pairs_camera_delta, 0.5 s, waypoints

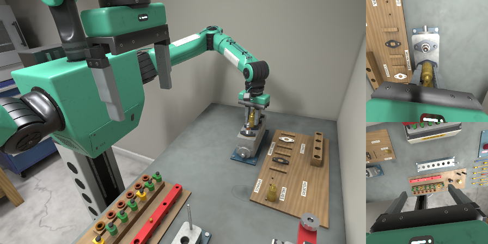R -61 -42 321, 9 86 50, -49 47 -73, 110. L 289 -6 862, 9 86 50, -72 -28 63, 28. Base. Camera 592, -9 -86 -50

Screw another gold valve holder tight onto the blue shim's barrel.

R: position x=+0 y=+0 z=+0 rotation rx=+0.0 ry=+0.0 rz=+0.0 | L: position x=+0 y=+1 z=+0 rotation rx=+6.0 ry=+54.8 rz=+31.3 grip=-8 | base forward=+0 left=+0 turn_left=+0.0
